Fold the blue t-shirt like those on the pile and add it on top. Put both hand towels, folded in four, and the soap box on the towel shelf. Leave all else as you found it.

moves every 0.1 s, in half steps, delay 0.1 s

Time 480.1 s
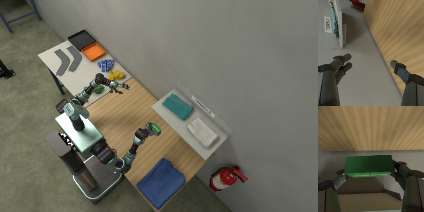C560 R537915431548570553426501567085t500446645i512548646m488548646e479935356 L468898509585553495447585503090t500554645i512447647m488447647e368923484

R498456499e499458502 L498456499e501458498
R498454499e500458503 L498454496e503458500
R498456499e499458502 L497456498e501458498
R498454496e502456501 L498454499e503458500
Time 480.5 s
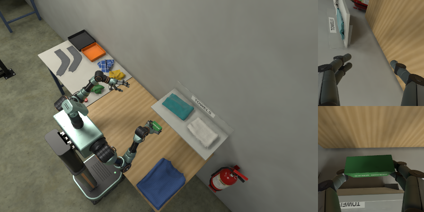C560 R537906431548570553426501567085t500446645i512548646m488548646e479926356 L468889509585553495447585503090t500554645i512447647m488447647e368914484

R498454496e502458501 L498454499e504458501
R498456499e500458503 L500458497e504460498
R498458499e499458502 L500458497e501460498
R498458499e499458502 L497458498e501460498
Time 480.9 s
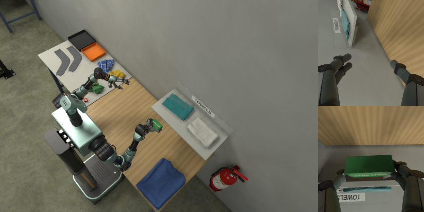C560 R537896431548570553426500567085t500446645i512548646m488548646e479914356 L468879509585553495447585503090t500554645i512447647m488447647e369903484

R498454496e502458501 L497454498e502458501
R498456496e502458501 L497458498e503460500
R498458499e499458502 L498458499e504460498
R498456499e500458503 L498456499e503458500
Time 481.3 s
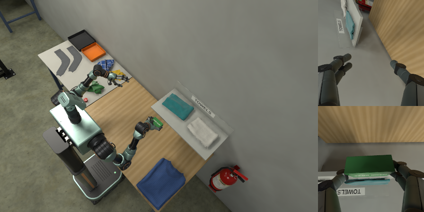C560 R537888431548570553426501567085t500446645i512548646m488548646e479908356 L468871509585553495447585503090t500554645i512447647m488447647e368896484

R498454499e500456503 L500454497e503458500
R498456496e500456500 L498458496e502458497
R498464496e495458496 L498464496e499460494
R498472496e492466497 L497472498e497468493
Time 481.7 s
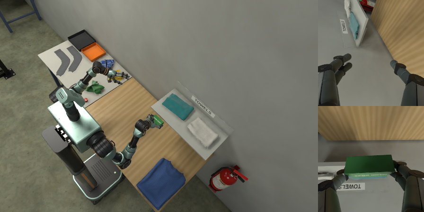C560 R537880431548570553426501567085t500446645i512548646m488548646e479899356 L468862509585553495447585503090t500554645i512447647m488447647e368887484

R498480499e496478499 L498482499e500478497
L498492499
hold
hold
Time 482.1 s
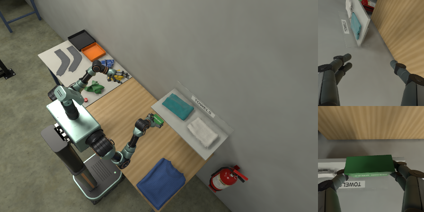C560 R537877431548570553426501567085t500446645i512548646m488548646e477894355 L468860509585553495447585503090t500554645i512447647m488447647e368883483

hold
hold
R511496498
R524494500
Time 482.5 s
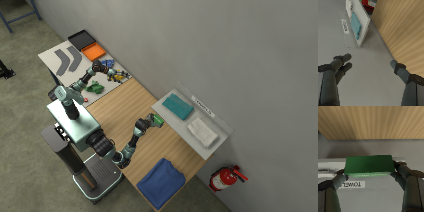C560 R538877431548570553426500567085t500446645i512548646m488548646e478894355 L468859509585553495447585503090t500554645i512447647m488447647e368883483

R536494504500502500500
R541496508
R546496508500502500500
R549494508
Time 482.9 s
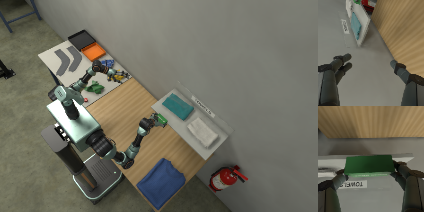C560 R546877433549570552426500568085t500446645i512548646m488548646e484891354 L468859509585553495447585503090t500554645i512447647m488447647e368883483

R550494509503502500500
R552496510503504500500
R553498511 L497498498
R549502511500502500500
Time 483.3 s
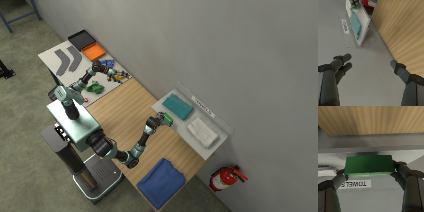C560 R557876435550569552428500569085t500446645i512548646m488548646e492888355 L468859509585553495447585503090t500554645i512447647m488447647e368883483

R542508510500502500500
R537512510
R530514509501502498500
R525510506
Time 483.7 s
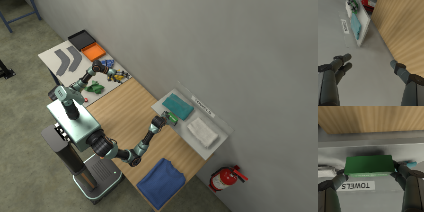C560 R567879438550570552428499570085t500446645i512548646m488548646e496885357 L468860509585553495447585503090t500554645i512447647m488447647e368883483

R513506502
hold
hold
hold
hold
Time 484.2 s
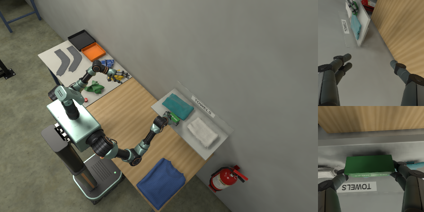C560 R570881439551569552429500570085t500446645i512548646m488548646e497884358 L468859509585553495447585503090t500554645i512447647m488447647e368883483

hold
R497496500
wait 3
R497498498
R497500498
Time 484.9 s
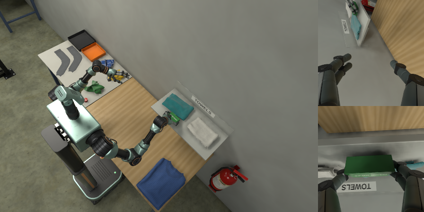C560 R569880439551569552429500570085t500446645i512548646m488548646e497885359 L468859509585553495447585503090t500554645i512447647m488447647e368883483

R498502499
R498504499498502499500
R498504499
R497504498
